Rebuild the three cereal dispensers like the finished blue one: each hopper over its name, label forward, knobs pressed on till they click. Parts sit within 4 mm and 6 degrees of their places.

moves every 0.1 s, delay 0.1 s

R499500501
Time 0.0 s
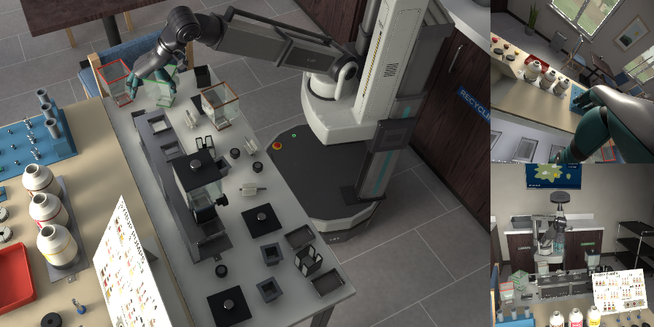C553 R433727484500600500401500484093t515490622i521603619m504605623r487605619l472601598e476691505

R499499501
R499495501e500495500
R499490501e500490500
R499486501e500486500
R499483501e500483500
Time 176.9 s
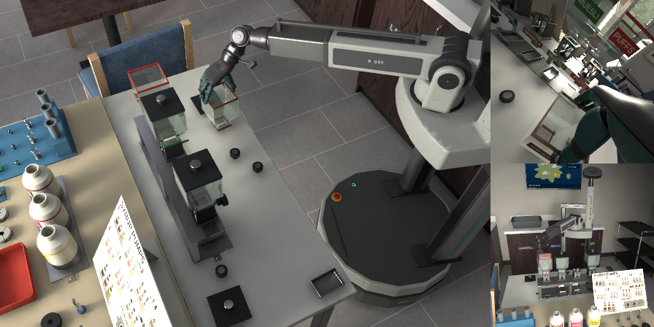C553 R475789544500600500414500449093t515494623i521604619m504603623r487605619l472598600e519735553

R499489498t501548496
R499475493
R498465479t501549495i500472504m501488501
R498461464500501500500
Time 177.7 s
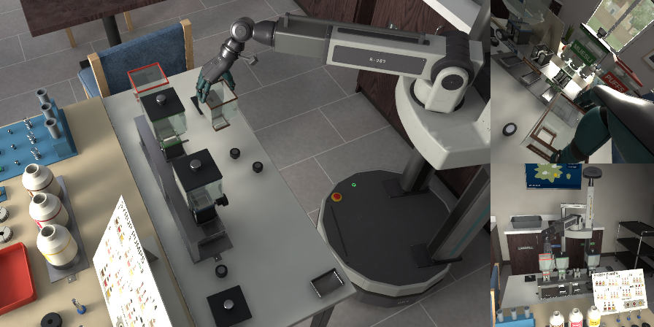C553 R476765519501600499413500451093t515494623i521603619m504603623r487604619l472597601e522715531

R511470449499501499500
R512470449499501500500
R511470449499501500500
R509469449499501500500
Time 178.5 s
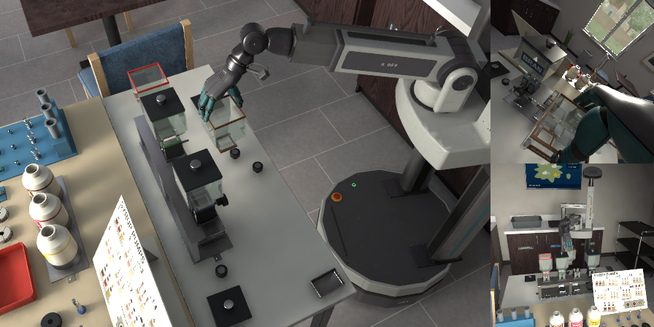C553 R481740478502600498411501454093t514494623i522603619m504603623r488604619l472597601e528696499

R464479460
R455484466498501500500
R451492473
R453499479
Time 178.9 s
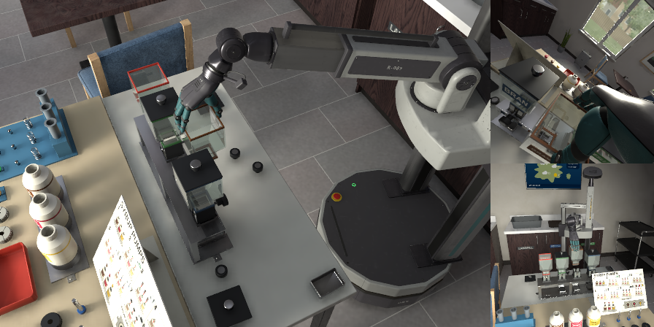C553 R462732459503600497410501456093t514494623i522603619m504603623r488604619l472597601e508687481

R465508487
R479513494
R492510499
R498504501
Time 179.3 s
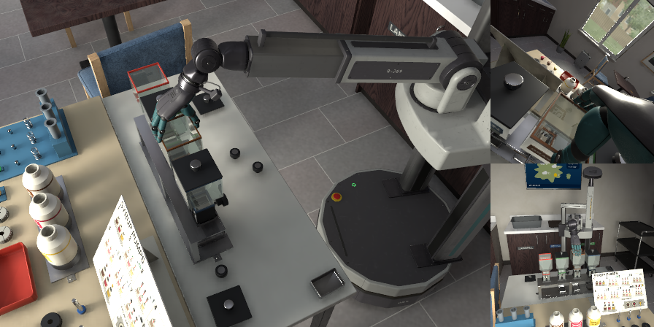C553 R452736455502600496410501456093t514494623i522603619m504603623r488604619l472597601e498690478

Rt502549495i498472504m501489501
hold
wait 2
R500499502
hold
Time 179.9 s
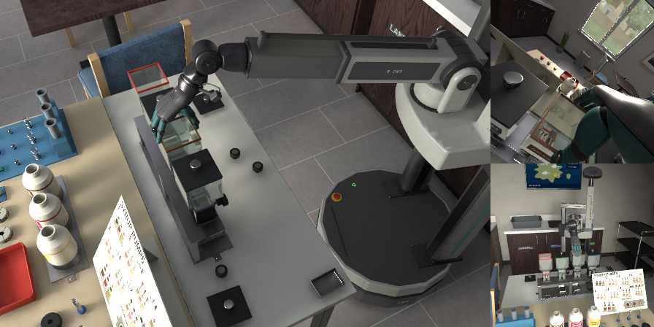C553 R452736455502600496410500456093t514494623i521603619m504603623r488604619l472597601e498690478

hold
hold
R500504501t503549495r500492502
R501509501
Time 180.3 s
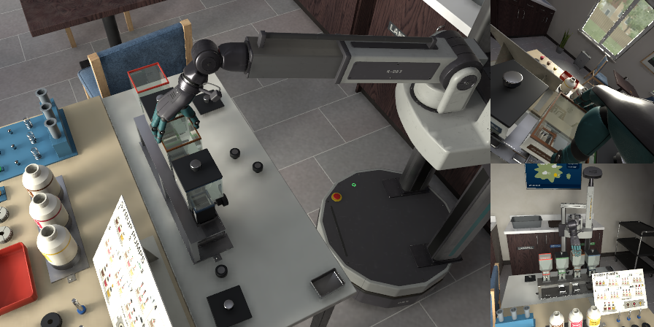C553 R452736456502600496410500456093t514494623i521603619m504603623r488604619l472597601e498690478

R501510501499501500500
R501508502
R500504502499501500500
hold
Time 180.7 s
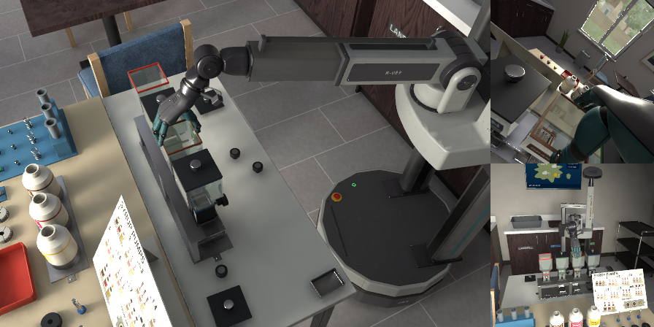C553 R453741456502600495410500457093t516494623i521603619m504603623r488604619l472597601e499694478

hold
R500500501t500537499i499478504m500492501r500494502
Rt500513501i500493502m500497500r500498501
Rt500499500i500501500m500501500r500501500
Rl500501500
Ri500501500m500501500r500501500
Rt500500499i500500499m500501499l500502499
Rt500498498i500503498m500503498r500503499l500503499
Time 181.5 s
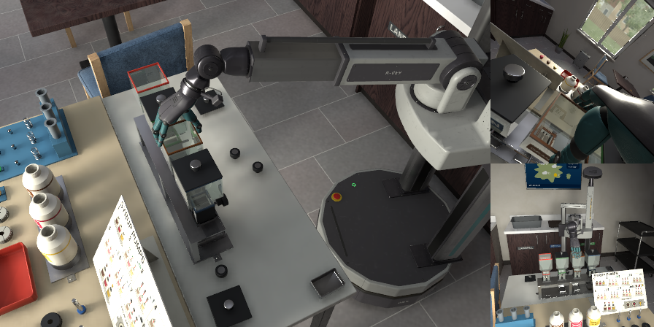C553 R453741456502600495410499457093t516491622i521605618m504605623r487606619l472597601e499694479

Rt500497498i500504497
Ri500502498r500502499
Rt499498499i500500499m500502499r500503498l500503498
Rt499498499m500502499l500504497
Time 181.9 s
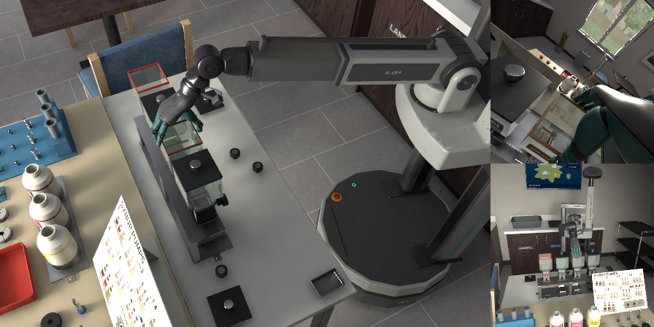C553 R453741456502600495410499457093t516488620i521608616m504608621r487609618l472600599e499694479

Rt499498499m500502499l500504497
Rt500498500l500504497
Rt500498500
hold
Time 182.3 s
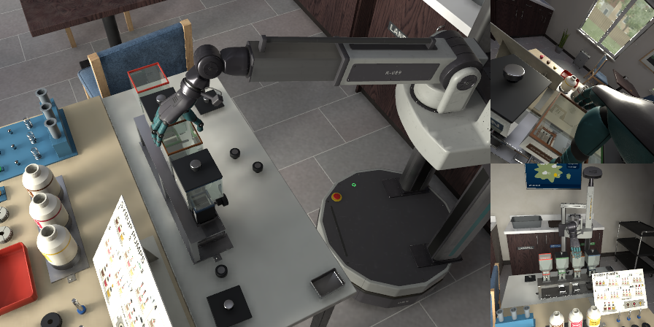C553 R453741456502600495410499457093t515486620i521608616m504610620r487611617l472605596e499694479

hold
R499495501t500499499i500501499m500501499r500501499l500501499
R499489501
R500485501
R500485501i500501500
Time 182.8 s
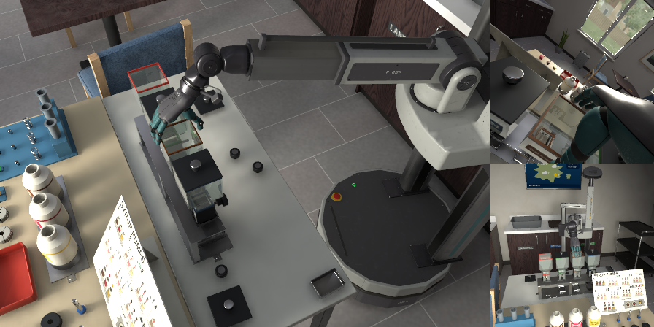C553 R453738456502600495410499457093t515485619i521609615m504610619r487612616l472607595e499691479

R500490501
hold
R499499500
R499500500
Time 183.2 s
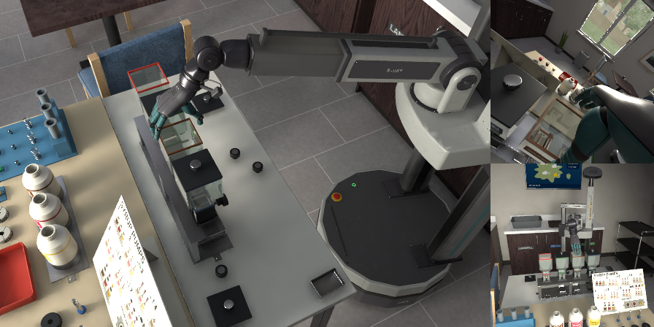C553 R453734456502600495410499457093t515484619i521610615m504611619r487612616l472607595e499688479

hold
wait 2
Rt500501501i501498502m501500501r500493503l500499500
Rt500503502i502496503m502498502r500471504l500483508
Rt500505503i502495503m502496503r501440490l503456507
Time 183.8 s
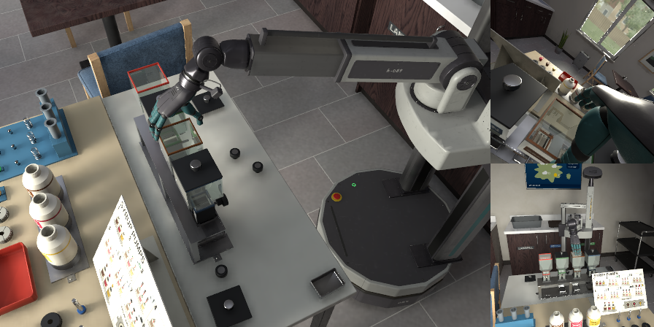C553 R453734456502600495410499457093t515485619i522609617m504611620r487607618l472606595e499688479

Rt500505502i502496502m502495503r503432465l508436488
Rr504453461l509447472
Rl507471471
Rr501496490
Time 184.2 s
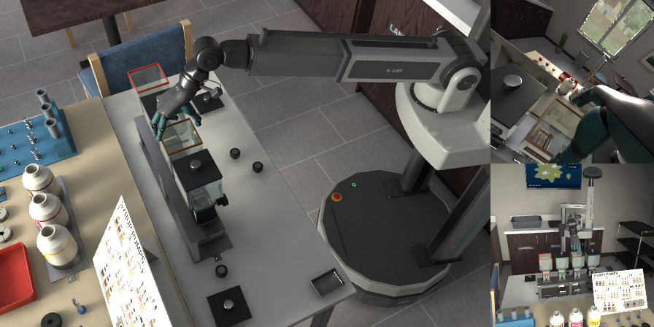C553 R453734456502600495410499457093t515490622i524604619m506606623r490533585l479537583e499688479

Rr500499496
R504496500l502500497
R512489498501500501500r500500498l501500498
R525485493502500502500t500505500i500497501m500496500
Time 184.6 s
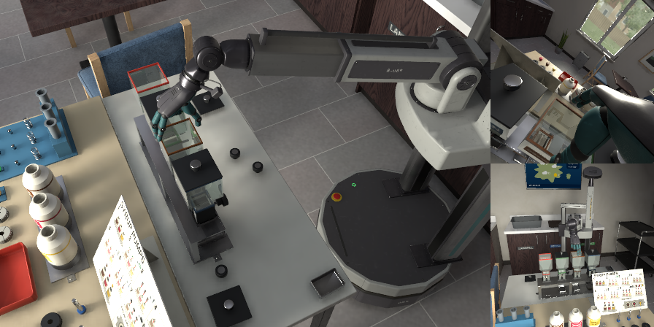C553 R454733456502600495410499457093t515490622i524604619m507605623r491531579l481532572e502687478

R539487486503499502500t500508500i500493502m500493500
R549491481503499502500t500510500i500491503m500490500
R553495477503499502500t500510500i500492502m500490500
R552500474504499503500t500511500i500493502m500489500
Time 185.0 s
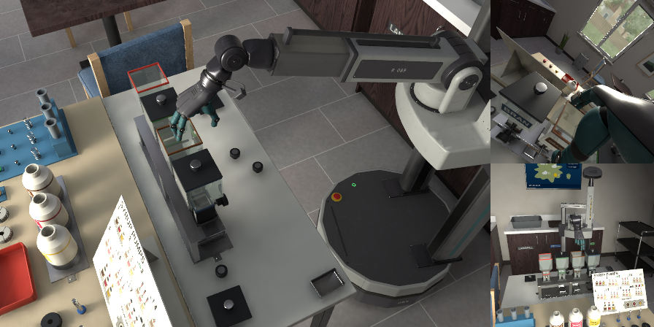C553 R469728450498600498410498457084t515498622i524598621m507598623r491532578l481532571e516684473

R550506470505499503500t500511500i500492501m500489499
R546511466505499503500t500509500i500490501m500489500
R541515464505499503500t500507500i500489500m500489500
R537520462505499504500t500505500i500489500m500489500
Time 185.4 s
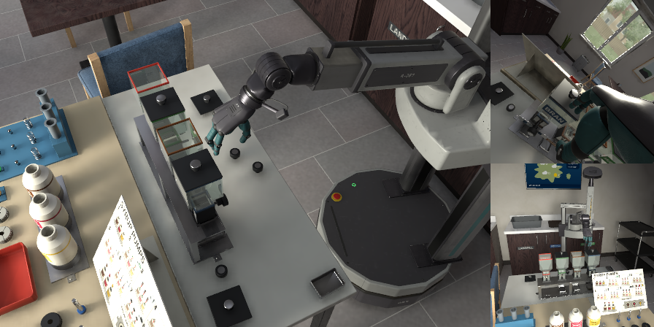C553 R492731436492599506411496455056t515512622i524585623m506583623r491532578l481532571e543689457

R534526461505499504500t500505500i500490500m500489500
R532529461505499504500t500505500i500490500m500490500
R531531463505499503500t500506500i500489500m500495500
R532533465504499503500t500507500i500495500m500495500
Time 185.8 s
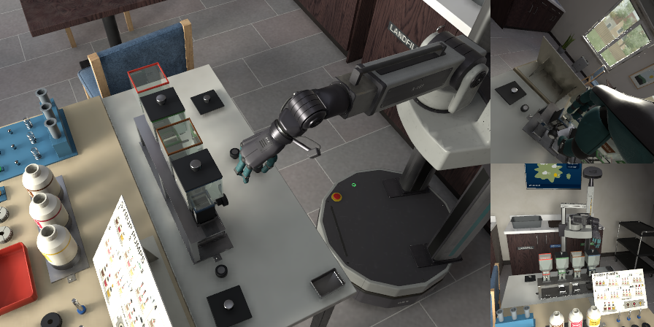C553 R507742419485598514412493454036t515519622i524572623m506569623r491532578l481532571e559699441

R535534468504499503500t500508500i500495500m500496500
R537534471503499503500
R539534474503499503500t500505500
R541534477503499502500t500501500
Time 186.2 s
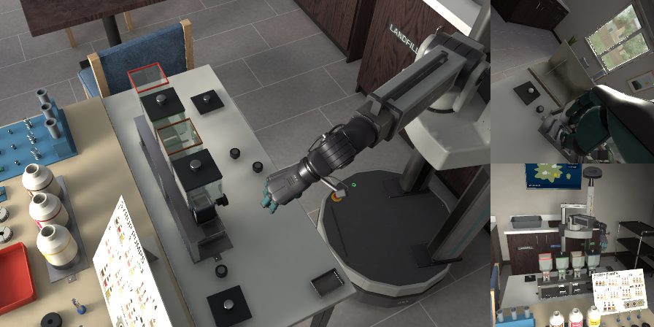C553 R523757405480596520413491452023t515527622i524565623m506565623r491532578l481532571e574713429

R543535479502499502500t500507498i499496499m500496499r500499498l501500499
R544536481502499501500t500501500i499500500m499500500r500500499l501500500
R544537484502499501500t500504499i500499500m500499499l501500500
R543538486t500499500i500502500m500502500
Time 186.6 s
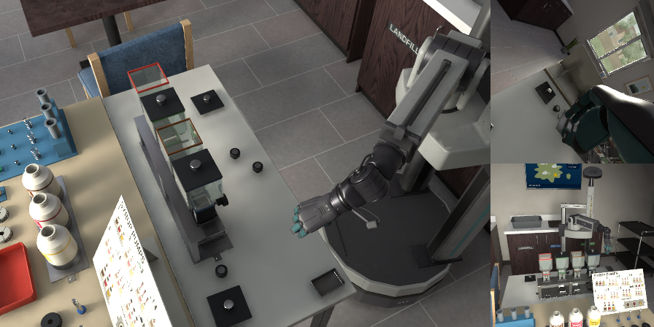C553 R539770398476594523413490451016t515531621i523563623m506563623r491531578l481532570e587722424

R541540488501500500500
R538544489501500500500t500499501i500501500
R534548491
R528551494
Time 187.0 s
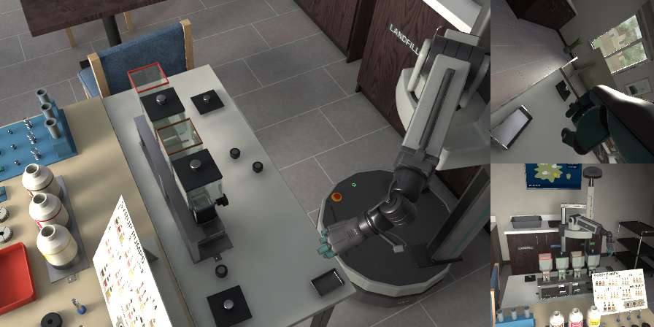C553 R558788392474593525414489450019t515530621i523565623m506564622r491532578l481532570e603737419

R521552496
R513548498
R507541499
R503528500
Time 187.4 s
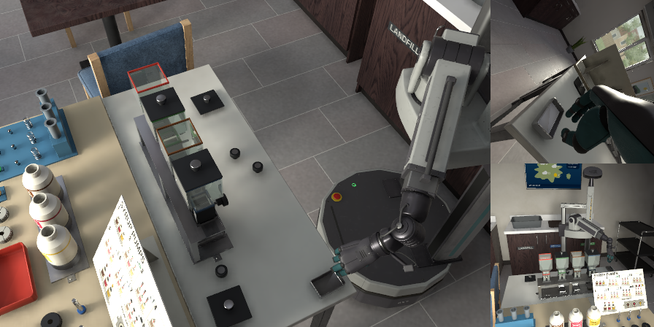C553 R568812390474593525414490450019t515530622i524565623m506564622r491532578l481532570e611759416

R500512500
R499502501
hold
hold
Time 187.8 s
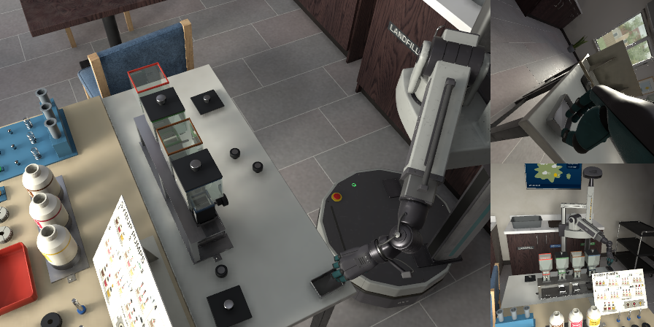C553 R569818390475594525414490450019t515530622i524565623m506564622r491532578l481532570e611761415

R499507502t500504500i500498500m500498500
R498514504501500500500t500503499i500501500m500499500
R498517504t500510497i500497499m500496499r500499498l501500498
R499514502t500501500i500498500m500498500r500499500l501500500
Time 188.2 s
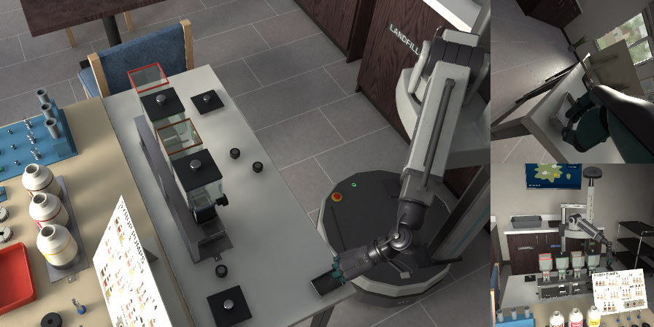C553 R568822391475593526414490450015t515534622i524564623m506563622r491531578l481532570e610765416

R499508501t500502500i500499500m500499500
R499503500t501508497i499496499m500496498r500499497l501500498
Rt500498501i500499500m500500501r500501500l500501501
Rt500499500i500499500m500500501r500501500l500500501
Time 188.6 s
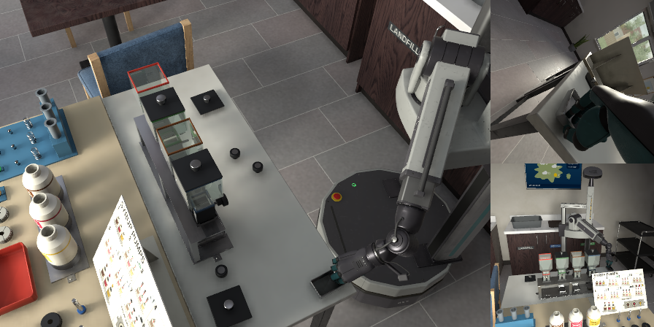C553 R568825391475593526414490450007t516538621i523561623m506560622r491531577l482532569e610767415

Rt500504499i500497500m500498500r500500498l501500499
Rt499500501i501500500m500499500r500500501l501500501
Rt499501501i500498499m500496500r500500501
Rt499500502i500496499m500497501
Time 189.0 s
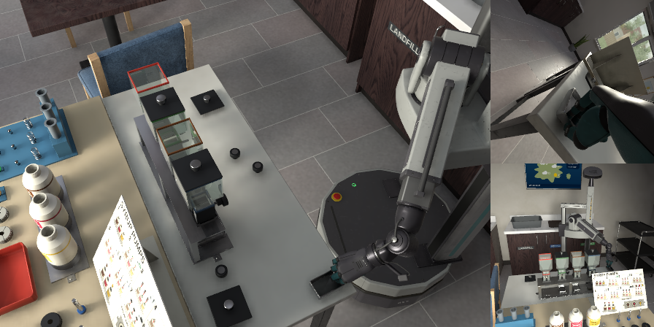C553 R568825391475593526414490450004t515539621i524559622m506559622r491531577l482532570e610767415

Rt500503501i500498500m500496501
Rt500504500i500502500m500495500
Rt500500499i500501501m500499500
Rt500500499i500497499m500500499
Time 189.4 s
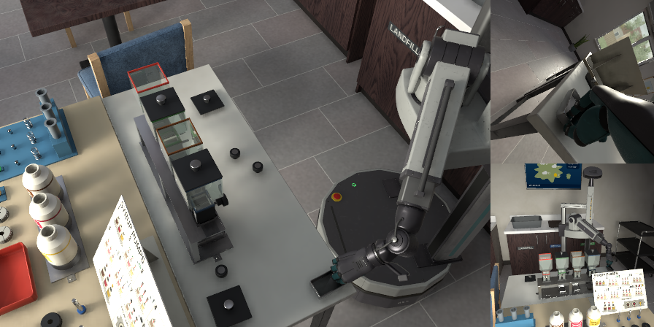C553 R568825391475593526414490450001t515540622i524558622m506556624r491531578l482532570e610767415

Ri500496499
Ri500497499
Rt501503499i500501500m500497499
Rt502511496i499498500m499494498r500499497l501500498
Rt502518492i498493498m499490496r500499496l502499496
Rt502519491i498491498m499489495r500499496
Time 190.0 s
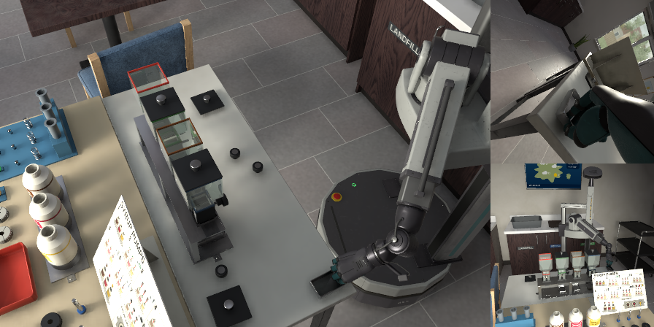C553 R568825391475593526414491450000t515541621i523556622m506555623r492531577l482532569e610767415

Ri498490497r500499496l502499496
Rt502518491r500499496l501499496
Rt502519491i499492497r500499496l501499496
Rr500499496l501500496
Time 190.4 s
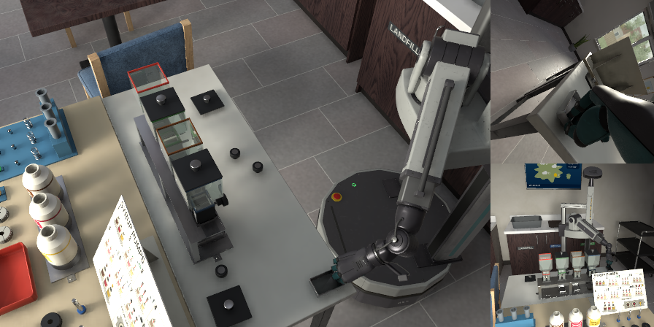C553 R568825391475593526414491450000t515542621i523555621m506554623r492530573l483530564e610767415

R499498501r500499496l501500497
R498491502r500499496l501500497
R494484505r500499496
R482485515m499489494r500500496
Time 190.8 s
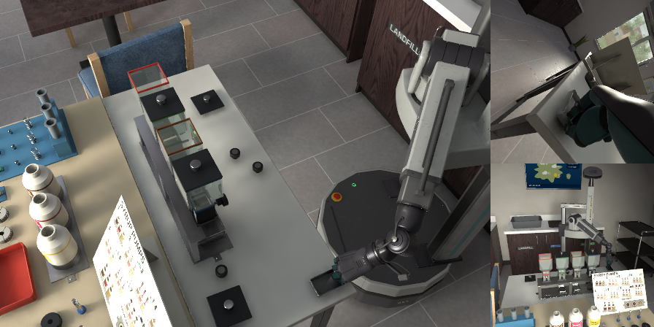C553 R568823391475593526414490450000t515542621i524555621m506554623r492529569l484530560e610766416

R469490526l500501499
R459493533
R455494537r500500497l500501499
R453495539500499501500
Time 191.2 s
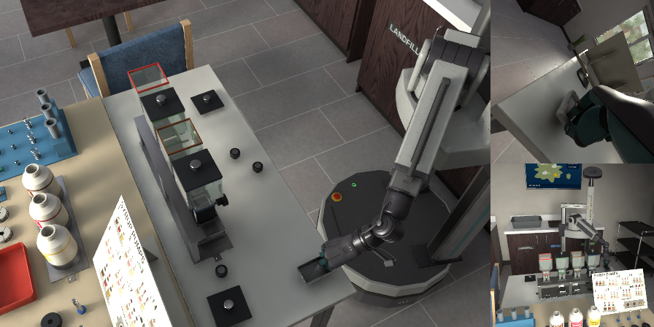C553 R557818400475594526414491450000t515542621i524555621m505554623r492528566l483530557e601761424

R453496540
R453497540
R454498541499499502500
R455499542
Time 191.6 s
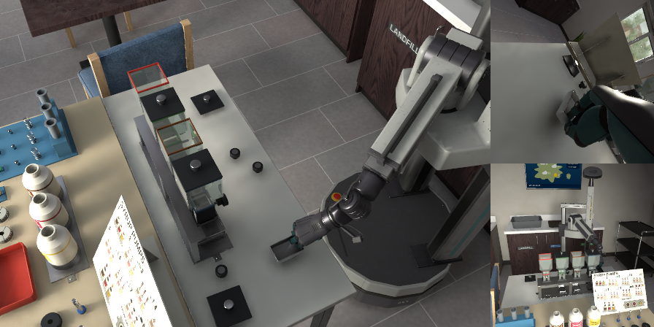C553 R537817417475594525414491449000t515542621i524555621m505554623r492528564l483531556e585760438

R457499543
R459498545500499501500
R462499548500499502500
R464499550500499502500t502518491r499501498
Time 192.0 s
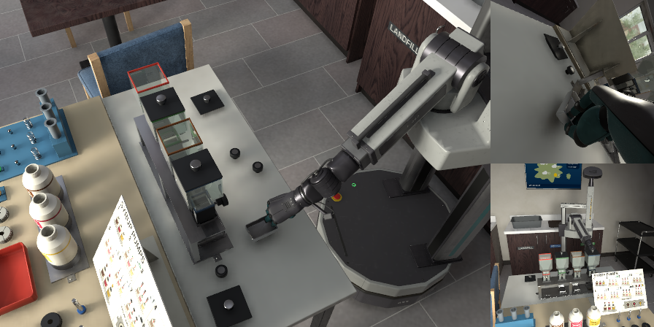C553 R517816438473594524415489448000t515542621i524555621m505554623r492528564l483531556e568760458

R466498551
R468497552500499501500
R469497553500499502500
R469497554
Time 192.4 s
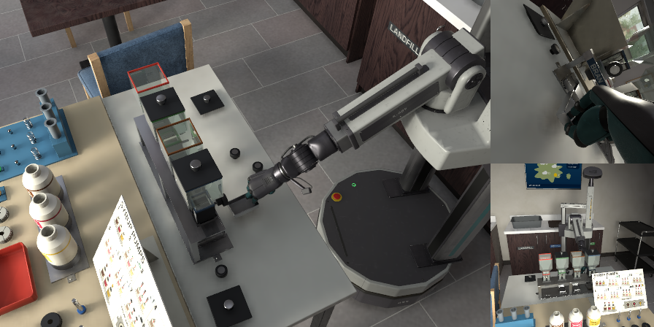C553 R504816456472593523416488447000t514542621i523555621m505554623r492529564l483531556e560760471

R470497554
R470498553500499501500
R469498553
R468497553
